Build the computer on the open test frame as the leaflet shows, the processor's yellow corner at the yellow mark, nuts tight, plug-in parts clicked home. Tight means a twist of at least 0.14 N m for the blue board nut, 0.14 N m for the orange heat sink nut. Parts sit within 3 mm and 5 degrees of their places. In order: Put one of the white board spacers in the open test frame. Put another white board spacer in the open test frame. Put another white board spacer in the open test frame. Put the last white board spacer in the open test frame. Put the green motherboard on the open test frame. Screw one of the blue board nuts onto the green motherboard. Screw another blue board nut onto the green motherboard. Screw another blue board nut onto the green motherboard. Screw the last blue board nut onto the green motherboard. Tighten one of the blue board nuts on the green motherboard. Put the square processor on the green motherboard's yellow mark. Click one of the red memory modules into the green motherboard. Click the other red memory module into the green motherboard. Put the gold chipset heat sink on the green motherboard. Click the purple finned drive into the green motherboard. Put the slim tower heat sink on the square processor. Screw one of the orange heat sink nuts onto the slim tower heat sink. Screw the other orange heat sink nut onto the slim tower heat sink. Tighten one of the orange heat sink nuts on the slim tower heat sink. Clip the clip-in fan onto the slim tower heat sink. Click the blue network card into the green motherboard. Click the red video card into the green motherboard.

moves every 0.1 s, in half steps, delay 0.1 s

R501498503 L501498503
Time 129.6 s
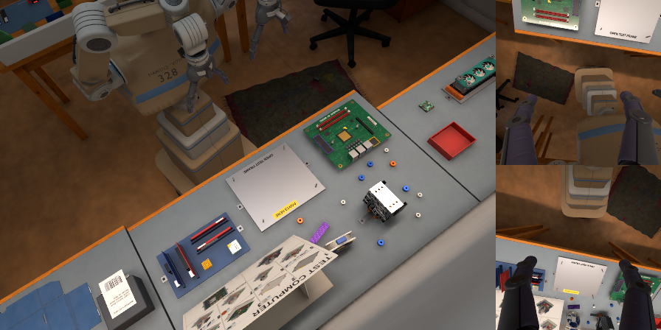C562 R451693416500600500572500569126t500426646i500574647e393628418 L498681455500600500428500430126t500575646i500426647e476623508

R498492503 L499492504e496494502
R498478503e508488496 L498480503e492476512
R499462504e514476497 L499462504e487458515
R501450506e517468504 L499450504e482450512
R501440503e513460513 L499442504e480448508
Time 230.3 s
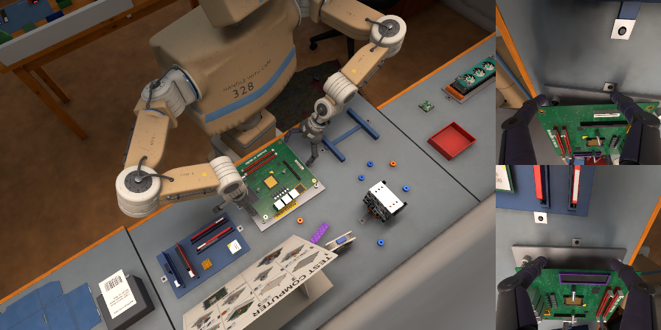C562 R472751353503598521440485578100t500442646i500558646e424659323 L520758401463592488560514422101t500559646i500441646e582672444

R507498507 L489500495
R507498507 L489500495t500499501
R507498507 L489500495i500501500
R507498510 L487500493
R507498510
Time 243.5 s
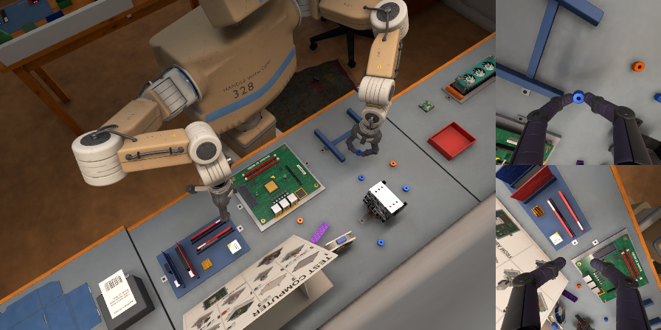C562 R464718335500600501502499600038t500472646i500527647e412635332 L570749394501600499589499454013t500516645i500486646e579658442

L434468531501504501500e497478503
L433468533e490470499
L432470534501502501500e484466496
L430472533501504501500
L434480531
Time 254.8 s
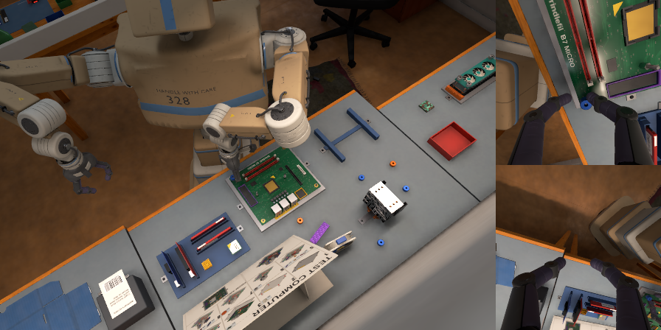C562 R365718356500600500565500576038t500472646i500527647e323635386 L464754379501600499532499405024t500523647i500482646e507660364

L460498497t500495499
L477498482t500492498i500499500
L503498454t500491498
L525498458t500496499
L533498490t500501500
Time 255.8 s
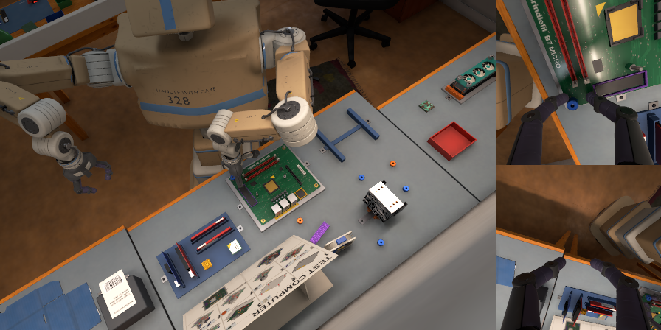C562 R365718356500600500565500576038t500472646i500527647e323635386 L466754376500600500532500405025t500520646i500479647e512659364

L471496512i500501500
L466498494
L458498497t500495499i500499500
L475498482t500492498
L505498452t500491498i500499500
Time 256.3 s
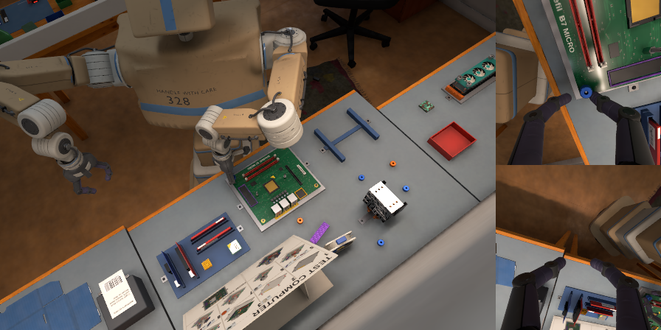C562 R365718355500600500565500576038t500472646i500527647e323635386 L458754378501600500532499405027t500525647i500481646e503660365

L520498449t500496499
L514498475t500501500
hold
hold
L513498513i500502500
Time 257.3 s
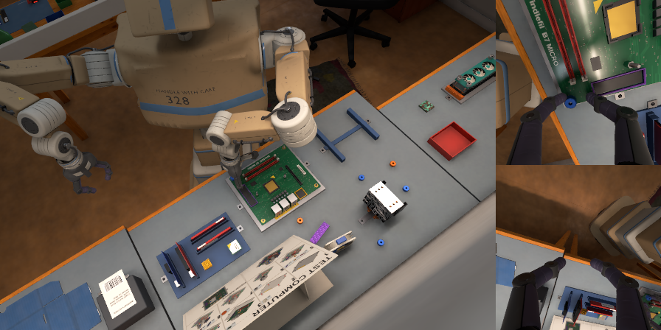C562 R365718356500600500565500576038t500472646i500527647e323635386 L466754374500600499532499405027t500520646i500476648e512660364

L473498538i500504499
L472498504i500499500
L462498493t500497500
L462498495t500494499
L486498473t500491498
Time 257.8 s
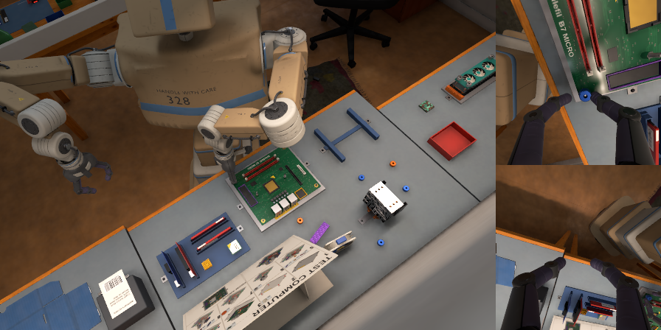C562 R365718355500600500565500576038t500472646i500527647e323635386 L460754378501600499533499405028t500526647i500482646e504659365

L514498449t500491498
L530498466t500498499
L532498500t500501500
L537498513t500502501i500501500
L541498511i500506499
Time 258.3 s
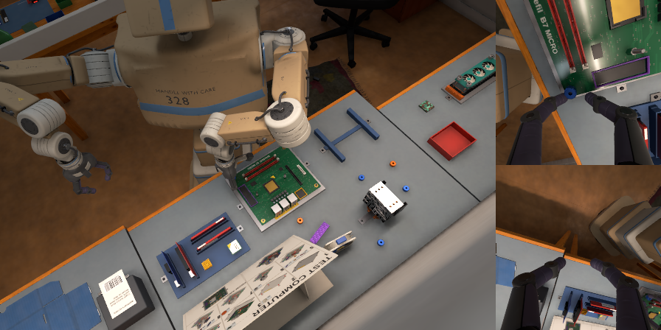C562 R365718356500600500565499576038t500472646i500527647e323635386 L462754373500600500532500405028t500519645i500474648e508659364

L520498531i500509498
L492498554i500510498
L473498538i500504500
L468498506i500500501
L462498493t500498499i500498500
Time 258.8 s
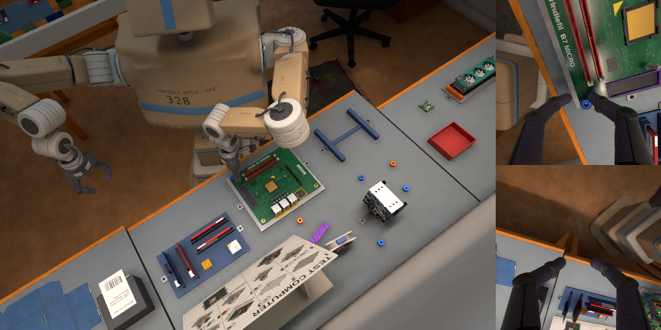C562 R365718356500600500565500576038t500472646i500527647e323635386 L464754379501600499533499405026t500524647i500482647e507660364

L462498495t500494498
L486498475t500492498
L513498451t500492497
L531498464t500498499
L534498500t500501500e526492500
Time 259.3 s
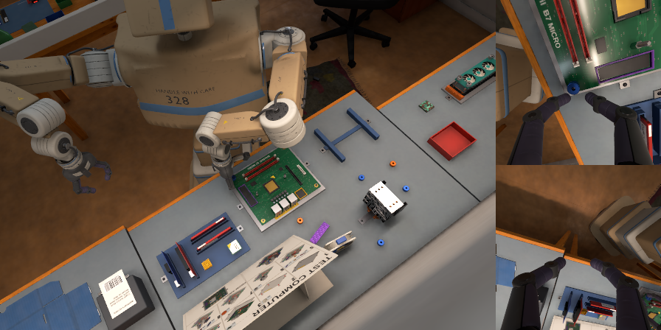C562 R365718356500600500565500576038t500472646i500527647e323635386 L460755371501600500532500405021t500518645i500480646e505660364

L537498513t500502501i500502500
L539498511
L520498531i500510498
L492498554i500511498
L473498538i500504499
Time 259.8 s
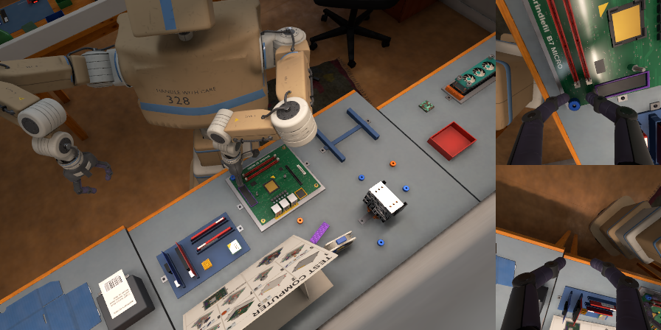C562 R365718355500600500565500576038t500472646i500527647e323635386 L466755377500600500532500405023t500520646i500480647e511659364

L470498504i500499500
L462498493
L462498495t500494498
L486498475t500492498
L513498451t500492498
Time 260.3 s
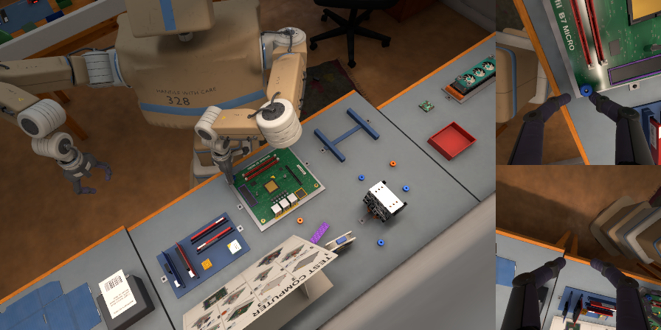C562 R365718355500600500565500576038t500472646i500527647e323635386 L458755377501600500532500405025t500522646i500481646e502660365

L531498464t500498500
L534498500t500501500
L539498513t500502501
L541498511i500506499
L518498531i500510498
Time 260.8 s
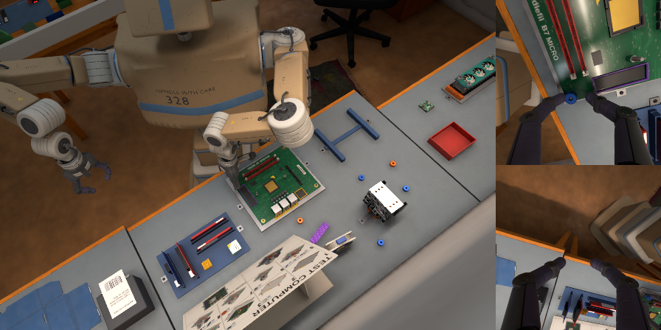C562 R365718356501600500565500576038t500472646i500527647e323635386 L465755373500600500532500405030t500520646i500473648e510660364

L490498555i500511498e468498502
L473498538i500504499
L470498504i500499500
L462498493t500497499
L462498495t500494498
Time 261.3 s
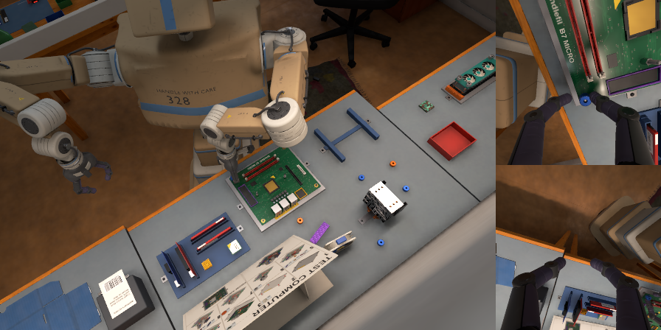C562 R365718356500600500565500576038t500472646i500527647e323635386 L462755378501600499533499406028t500526648i500482646e506659365

L486498473t500491497
L514496449t500491497
L530496466t500498499
L532498500t500501501
L537500513t500502501
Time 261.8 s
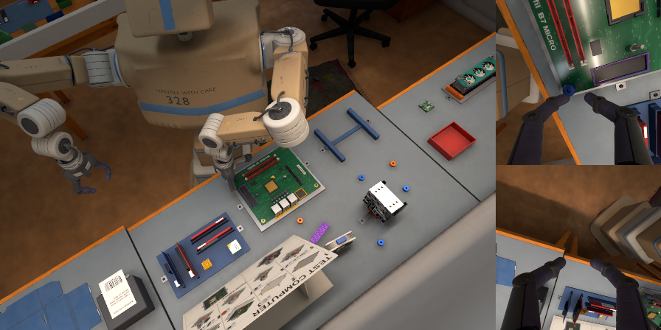C562 R365718355500600500565500576038t500472646i500527647e323635386 L461754371500600500532500405024t500518645i500477647e507659364

L543500509t500502501i500506499
L527498516i500510498
L500498526i500511498
L479498521i500505499
L472498506i500501500
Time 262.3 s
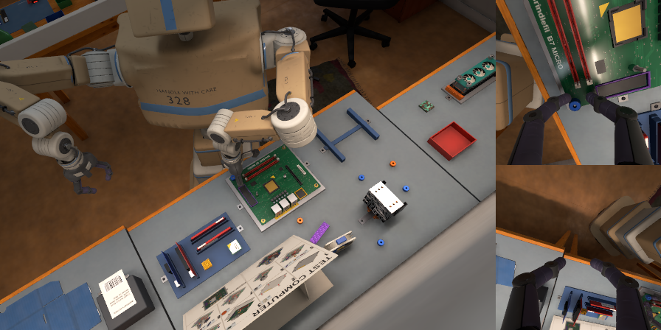C562 R365718355500600500565500576038t500472646i500527647e323635386 L466755376500600500532500405022t500520646i500482646e511660364

L482498499i500498500
hold
hold
L502498502
hold
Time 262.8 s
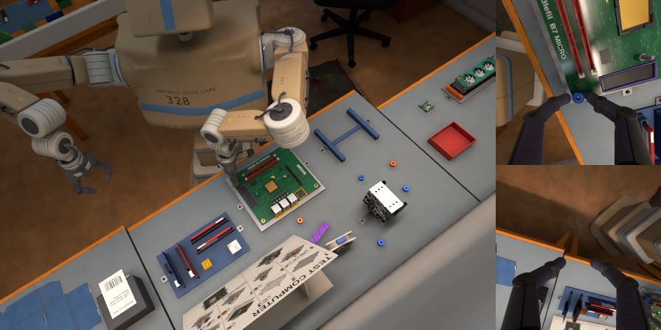C562 R365718356500600500565500576038t500472646i500527647e323635386 L462755376501600500532500405023t500520646i500481646e507660364

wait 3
Lt500495500i500504500
hold
Lt500495500i500504500
L502498502t500501500i500501500
Lt500487494i500518492
Lt500474487i500535480
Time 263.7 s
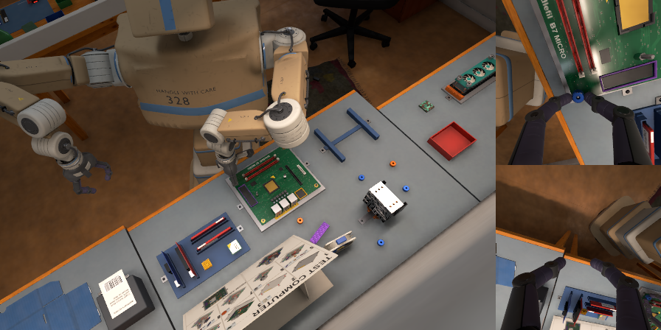C562 R365718356500600500565500576038t500472646i500527647e323635386 L462755375501600500532500405018t500517646i500483647e507660364

Lt500465479i500545468
Lt500467480
Lt500468480i500544469
Li500542470
hold
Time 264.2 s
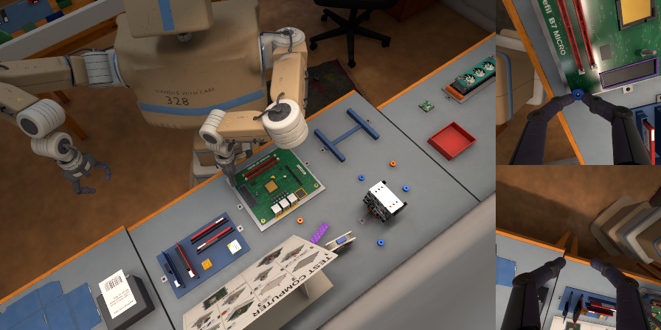C562 R365718355500600500565499576038t500472646i500527647e323635386 L461755375500600499532500405009t500513645i500488645e507660364

hold
hold
L502498502500500500500
hold
hold
hold
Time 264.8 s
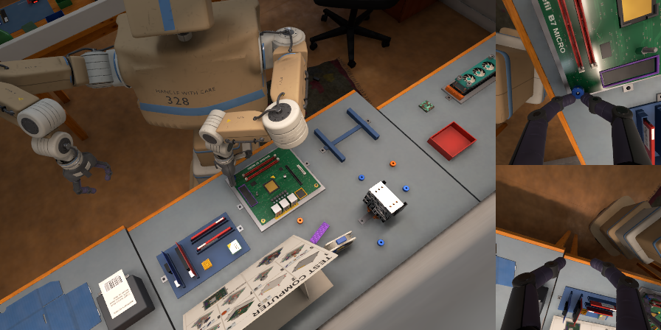C562 R365718356500600500565500576038t500472646i500527647e323635386 L460755375499600499532500405007t500512644i500488645e507660364

L502498502500500500500
hold
hold
Lt500480487i500533475
Lt500481487
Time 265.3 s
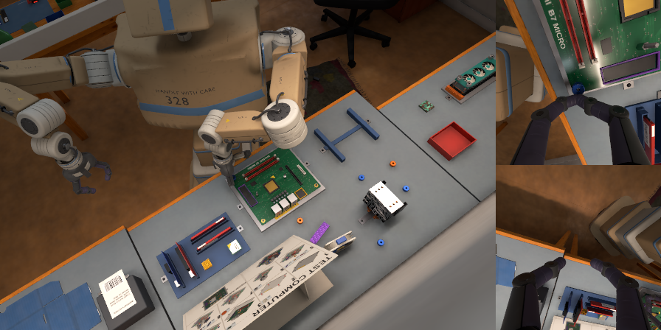C562 R365718356500600500565500576038t500472646i500527647e323635386 L459755375498600499532500405000t500502640i500496641e506660364

Lt500485490i500529479
Lt500499498i500511493
Lt500517504i500488503
Lt500524506i500478506
Lt500524506i500475507
Lt500512503i500480505
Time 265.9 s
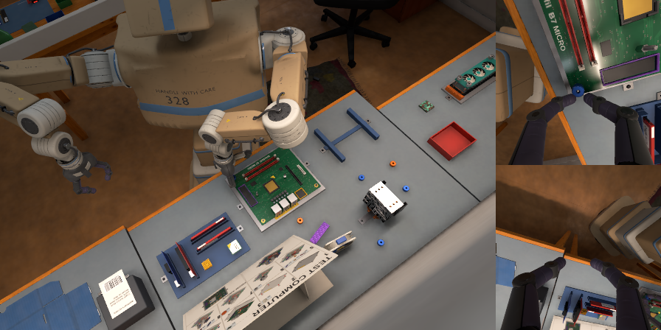C562 R365718356500600500565500576038t500472646i500527647e323635386 L460755375499600499532500405021t500521644i500483646e507660364

Lt500502501i500494501
Lt500497500i500502499
hold
Li500504499
L506498504500512498500t500498500
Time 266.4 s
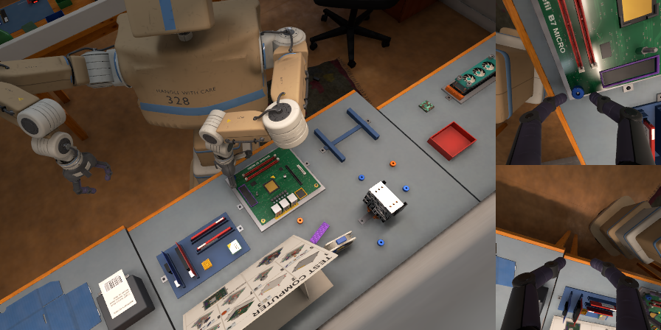C562 R365718356500600500565500576038t500472646i500527647e323635386 L460755375499600499532500405034t500525646i500475647e507660364

L512498507500534498500
L512496507500550498500i500502500
L508496503500556500500
L504498502500542500500
L502498502500520500500t500499500
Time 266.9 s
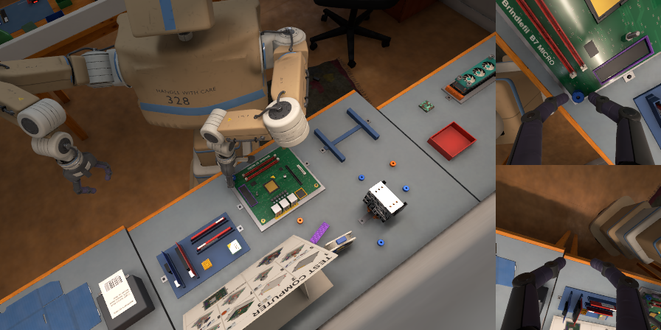C562 R365718356500600500565500576038t500472646i500527647e323635386 L462755375500600500497500400030t500523646i500477647e507659364

hold
hold
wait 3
L504498502
hold
hold
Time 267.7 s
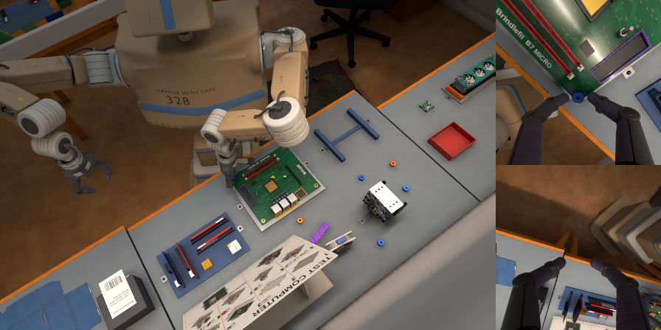C562 R365718356500600500565500576038t500472646i500527647e323635386 L462755375500600500493500400029t500523646i500478647e507659365

hold
Lt500496500i500506499
hold
Lt500496501i500506500
Lt500496500i500505500
Lt500495500i500505500
Lt500495500i500501500
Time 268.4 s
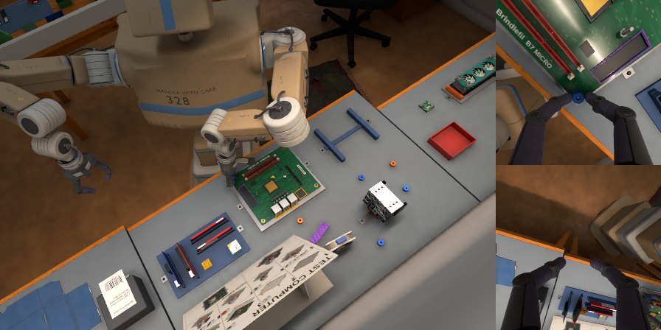C562 R365718356500600500565500576038t500472646i500527647e323635386 L462755376501600500493500400018t500518646i500483647e507659365

Lt500494498i500510497
Lt500481491i500529485
Lt500471482i500544470
Lt500468479i500547465
Lt500467479
Lt500468480
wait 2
L502496502500518500500
L502496502500534500500
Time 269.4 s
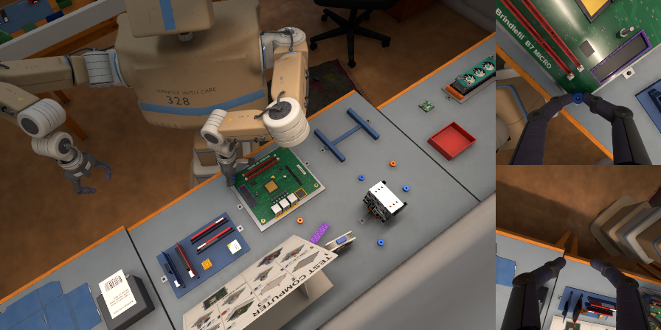C562 R365718356500600500565500576038t500472646i500527647e323635386 L462755375501600500493500400011t500513645i500486646e507659364

L502496502500538500500
L502496502498538500500
L502496502498538500500
L502496502500538500500
L502496502500540500500
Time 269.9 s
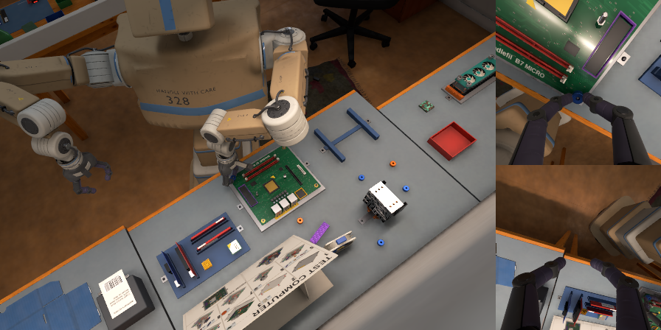C562 R365718356500600500565500576038t500472646i500527647e323635386 L462755375501600499461500408011t500513645i500486646e506658365

L502496502500540500500e498488502
L502496502500538500500
L502496502500540500500
L502496502500540502500
L502496502500538502500
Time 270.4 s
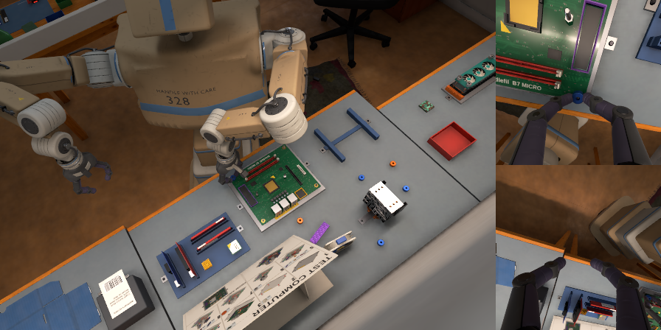C562 R365718356500600500565500576038t500472646i500527647e323635386 L462755375501600500431501428011t500513645i500486646e505656365

L502496502500538500500
L502496502500540500500
L502496502500540500500
L502496502500540500500
L502496502500538500500
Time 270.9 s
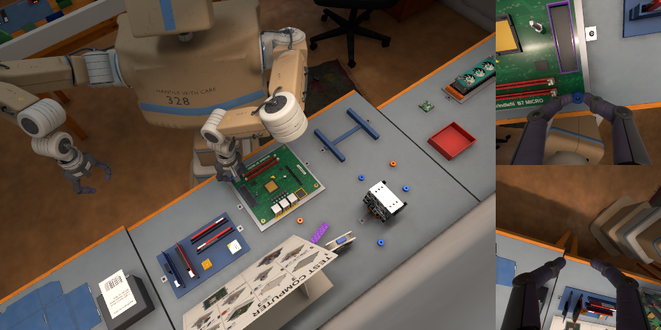C562 R365718356500600500565500576038t500472646i500527647e323635386 L462755376501600500410501456011t500513645i500486646e505655365

L502496502500536500500
L502496502498530502500
L502498502500492500500
hold
hold
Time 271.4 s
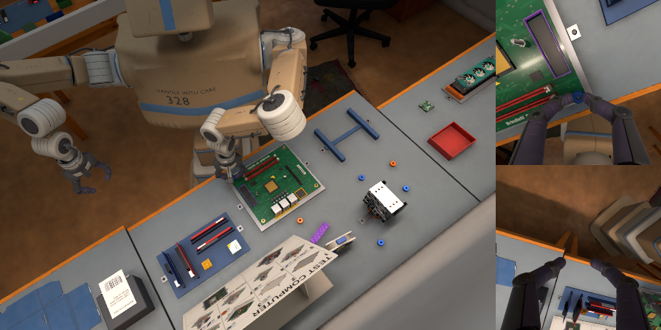C562 R365718356500600500565500576038t500472646i500527647e323635386 L462755376502600500403501475011t500513645i500486646e504654366

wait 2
Lt500477488i500536479
Lt500493497i500512496
Lt500501500i500499500
Lt500503500i500497500
Lt500505500i500495500
Lt500509500i500491500
Lt500507501i500490500
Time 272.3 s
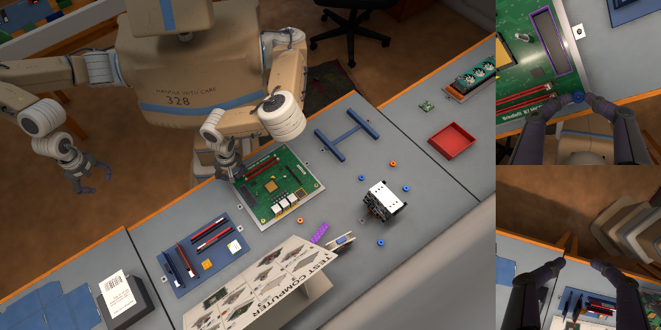C562 R365718356500600500565500576038t500472646i500527647e323635386 L462755376501600500404501472018t500517645i500483647e504654366

Li500490500
Li500490500
Li500490501
Li500490502
Li500489502
L506496502
L506486502i500489503
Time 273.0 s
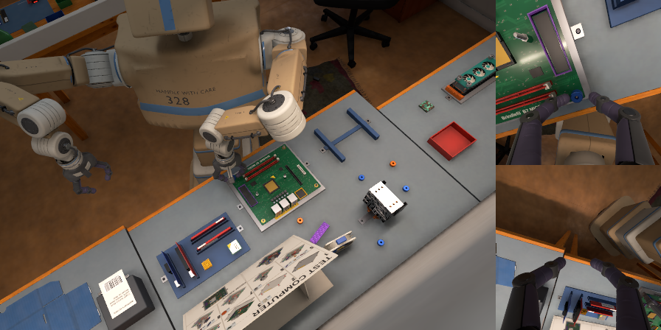C562 R365718356500600500565500576038t500472646i500527647e323635386 L462755376501600500404501472029t500524646i500479645e504654366

L508474501i500489503
L514464497498500500500
L523460492496498500500i500495501
L546464479492494497500i500504500
L570470467486488495500i500507499
